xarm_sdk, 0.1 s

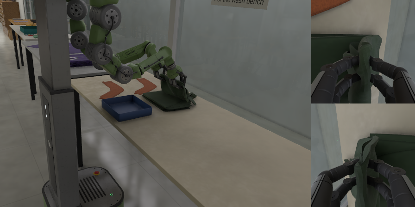R 605 -154 941, 55 0 -83, -83 0 -55, 2, tips 19 -10 144, 18 8 143, -18 9 143, -18 -11 145. L 604 29 940, 55 0 -83, 83 0 55, 1, tips 18 10 144, 18 -7 143, -18 -8 143, -18 9 144. Base. Camera -434 -1394 1459, 53 76 -38, 83 -55 6
right.set_servo_cartesian([604.7, -153.7, 940.6, -146.6, -0.1, -89.9])
right.set_gripper_position(14)
right.move_thumb(18.7, -10.2, 143.8)
right.move_index(18.4, 7.9, 143.0)
right.move_middle(-18.4, 9.1, 143.0)
right.move_ring(-18.4, -10.9, 144.7)
left.set_servo_cartesian([604.2, 28.9, 939.6, 146.5, 0.2, 90.2])
left.set_gripper_position(9)
left.move_thumb(18.4, 10.0, 144.1)
left.move_index(18.4, -7.3, 142.5)
left.move_middle(-18.4, -8.2, 143.3)
left.move_ring(-18.4, 9.4, 144.4)
base.move(0.0, 0.0, 0.0)

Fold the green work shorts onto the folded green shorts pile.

right.set_servo_cartesian([594.6, -153.6, 932.9, -146.1, 0.0, -89.9])
right.set_gripper_position(0)
right.move_thumb(18.6, 17.2, 126.9)
right.move_index(18.4, -29.2, 116.2)
right.move_middle(-18.4, -29.4, 116.3)
right.move_ring(-18.4, 29.4, 115.5)
left.set_servo_cartesian([593.1, 28.7, 931.9, 146.1, 0.1, 90.2])
left.set_gripper_position(0)
left.move_thumb(18.4, -17.2, 126.4)
left.move_index(18.4, 29.2, 115.7)
left.move_middle(-18.4, 29.5, 115.1)
left.move_ring(-18.4, -30.5, 114.6)
base.move(0.0, 0.1, 0.0)
